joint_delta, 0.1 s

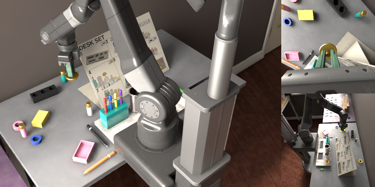R joints -20 33 96 1 50 -23, 496 95 1002, 0 1 -100, 69 -73 -1, 14. Torso joints 528. Base. Camera -598 584 1926, 59 -45 -67, -62 -78 -2

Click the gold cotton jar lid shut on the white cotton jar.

R552440559500502444486 B500500500
